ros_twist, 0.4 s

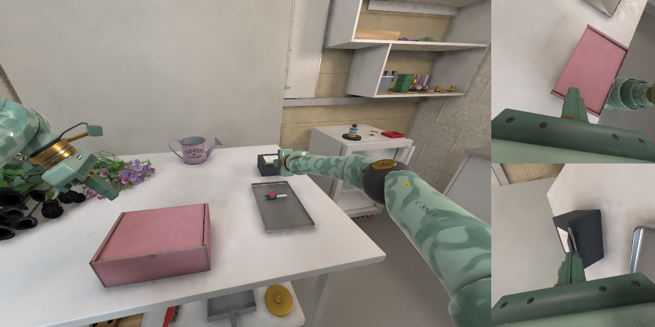R 790 -477 988, 90 -14 -42, -40 12 -91, 0. L 634 114 1092, -1 -47 -88, -100 -2 2, 0. Base. Head -24 27. Camera 167 -38 1360, 81 -37 -45, -41 -91 0

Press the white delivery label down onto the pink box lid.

right_twist: {linear: {x: 0.001, y: -0.002, z: 0.045}, angular: {x: 0.00, y: 0.00, z: 0.00}}
right_gripper: {position: 0.000}
left_twist: {linear: {x: 0.000, y: 0.000, z: 0.000}, angular: {x: 0.00, y: 0.00, z: 0.00}}
left_gripper: {position: 0.000}
cmd_vel: {linear: {x: 0.000, y: 0.000}, angular: {z: 0.000}}
head: {pan: 0.00, tilt: 0.00}
